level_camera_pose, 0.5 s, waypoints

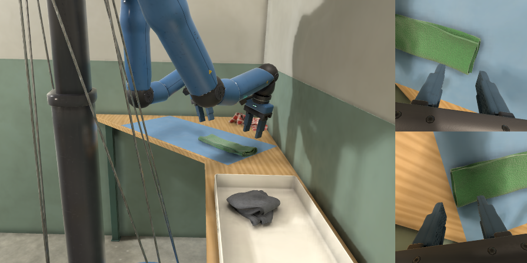R 214 342 1188, -14 98 16, -64 -21 74, 49. L 45 343 1383, 25 95 -19, -62 31 72, 49. Base. Camera 1241, 1 28 96, 100 -2 0
R553586547486598516436479574049 L511586596525595481438531572049 B500500500

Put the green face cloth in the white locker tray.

R552605548480595523438469572049 L511604595524593472439537570052
